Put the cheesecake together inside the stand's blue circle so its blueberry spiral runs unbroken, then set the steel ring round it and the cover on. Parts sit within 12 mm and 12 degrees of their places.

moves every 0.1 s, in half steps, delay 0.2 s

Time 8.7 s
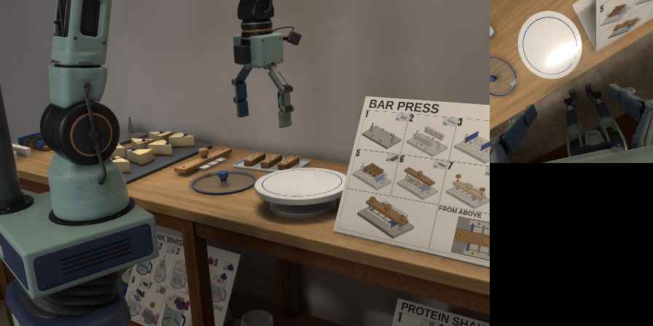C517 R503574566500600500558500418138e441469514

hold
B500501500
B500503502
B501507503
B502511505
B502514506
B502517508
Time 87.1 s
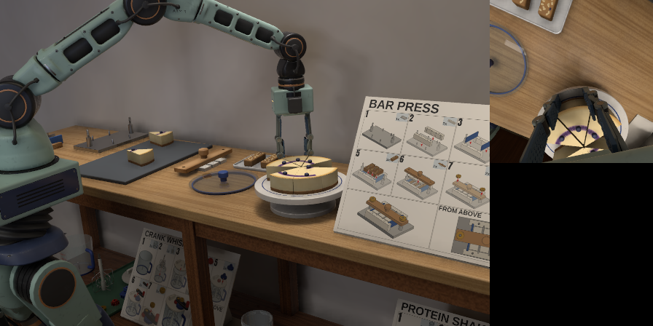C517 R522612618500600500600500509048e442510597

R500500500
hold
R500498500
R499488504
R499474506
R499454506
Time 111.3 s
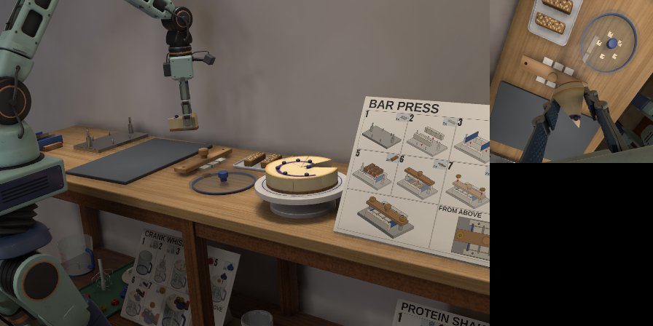C517 R450595678500600500509500400049e390483629

B499484500
B499481500
B499479500
B499476500
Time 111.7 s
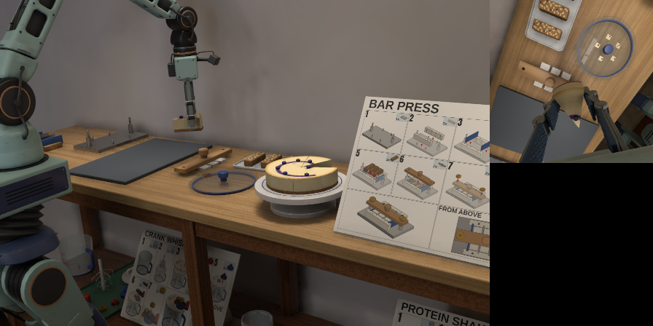C517 R454595674500600500509500400049e394483626

B499474500
B499472500
B499471500
B498468500
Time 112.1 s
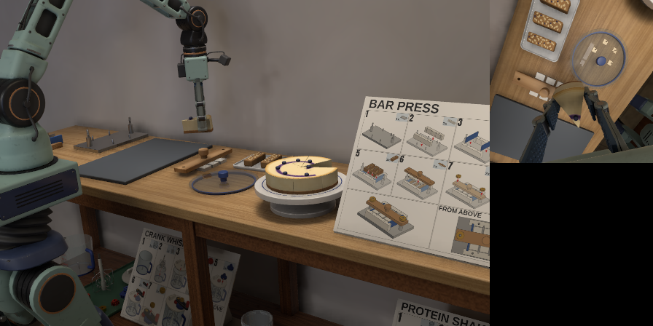C517 R463595667500600500509500400049e404483617

B498466500
R502498498 B498465500
B499464500
B499463500
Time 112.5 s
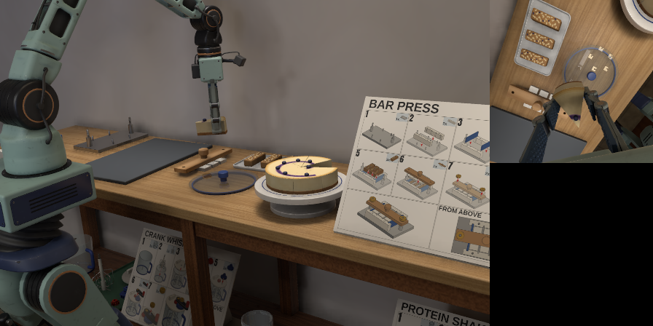C517 R472595659500600500509500400049e412483610

B498462500
B498460500
B498460500
B498460500
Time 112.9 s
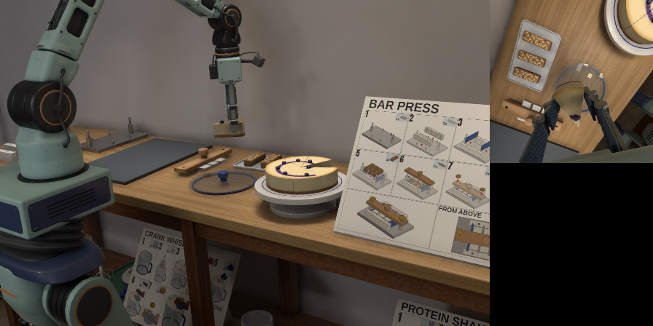C517 R485595649500600500509500400049e425483600

B498461500
B498460500
B498460500
B498462500
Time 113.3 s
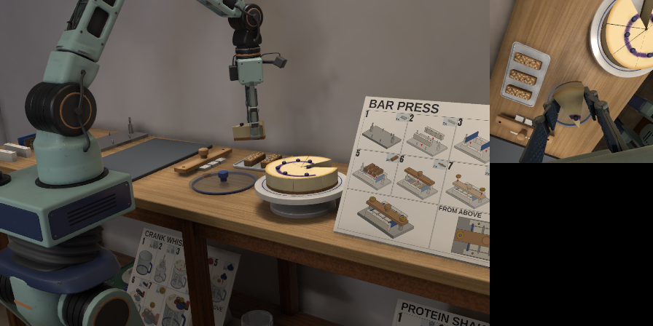C517 R498595637500600500509500400049e438483589

B498463500
B498464500
B498464500
B499466500
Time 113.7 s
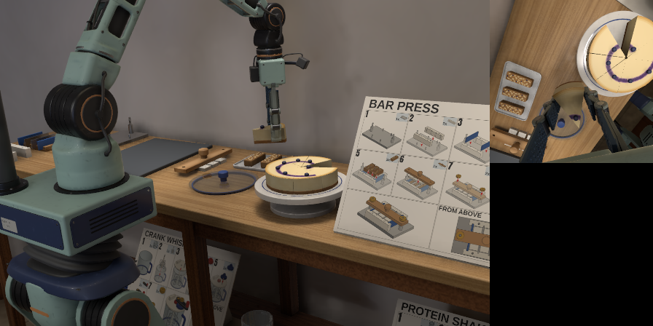C517 R512595625500600500509500400049e454483575

B499468500
R500500500 B499470500
B498471500
B498474500
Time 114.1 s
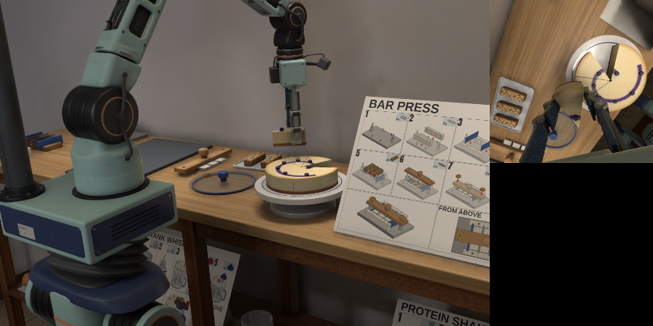C517 R523595617500600500509500400049e462483568

B499476500
B499479500
B499481500
B499484500
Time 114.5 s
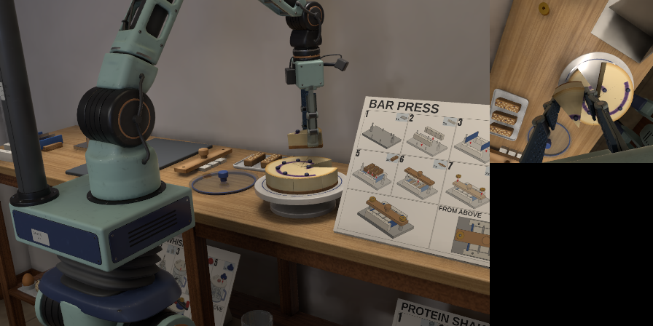C517 R531595609500600500509500400049e471483561

B500486500
B500489500
B500492500
B499495500
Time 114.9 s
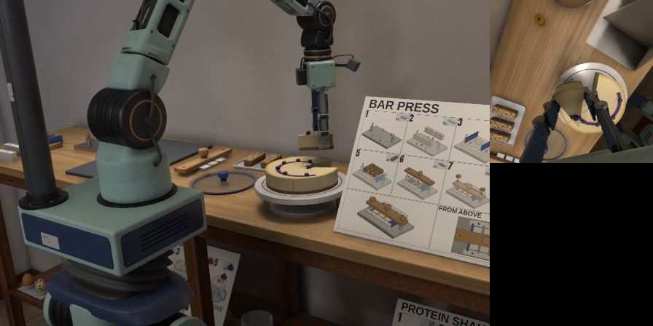C517 R537595605500600500509500400049e477483556

hold
hold
hold
hold
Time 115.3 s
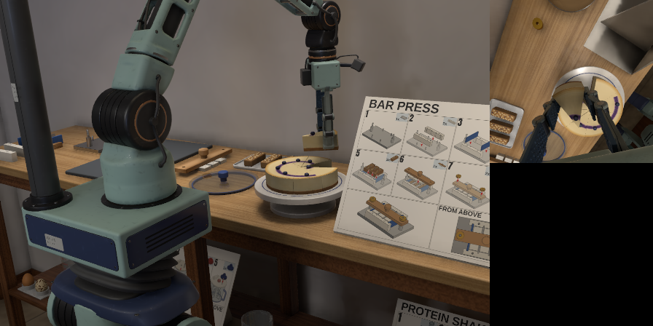C517 R539595603500600500509500400049e478483555

hold
R512500489
R526500478
R540506466
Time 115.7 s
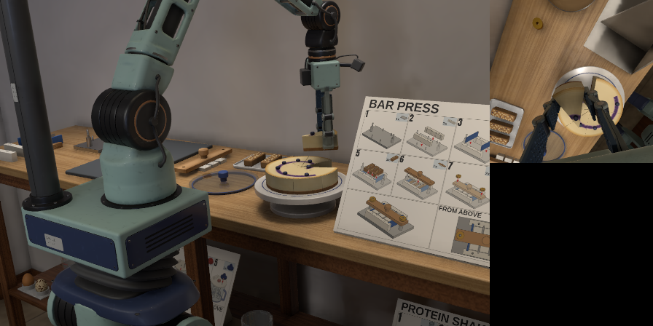C517 R540595603500600500509500400049e479483554

R545516463
R529538475500498500500
R512556489
R498562500
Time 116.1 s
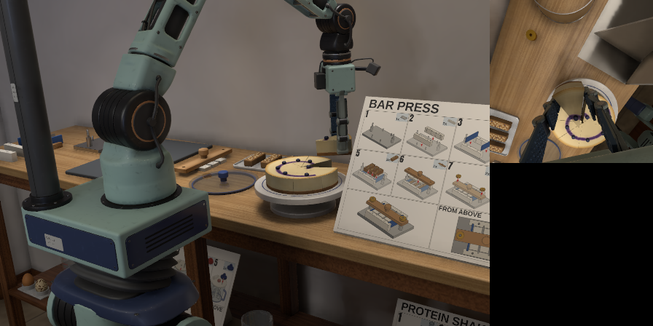C517 R548599596500600500510500400049e484485554

R496556501
R496540499
R496524499500500500524
hold
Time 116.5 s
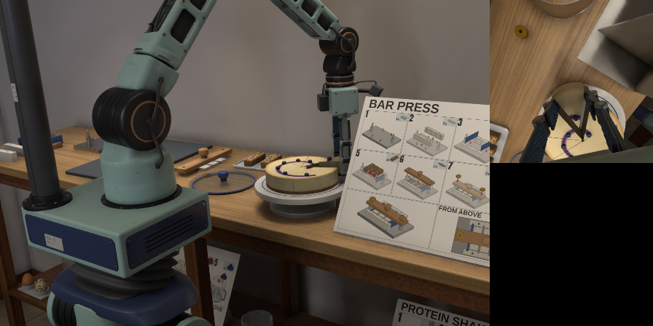C517 R547610596500600500510500401049e487488556

R498502500
hold
hold
hold
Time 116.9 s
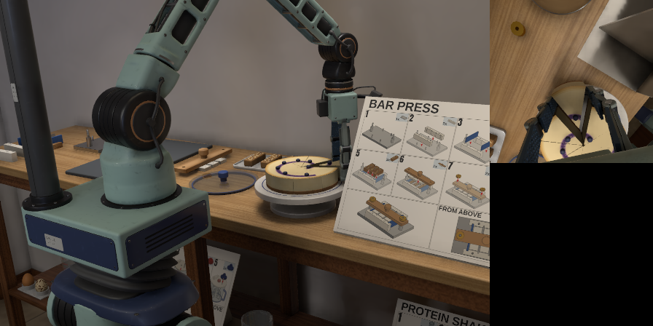C517 R547612596500600500510500401073e488489557

R504500501
R521500501
R538500504
R548500504
R546500504500502500475
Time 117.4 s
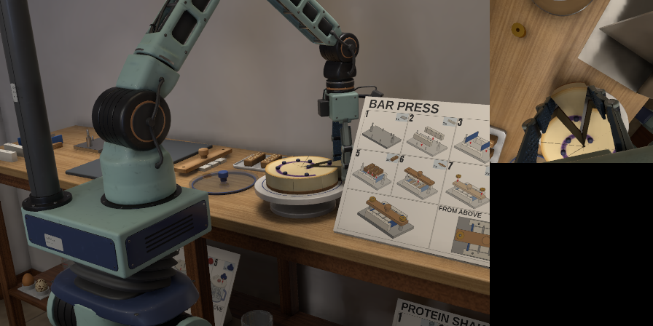C517 R549612596500600500510500401073e489490558

R527500502
hold
hold
hold
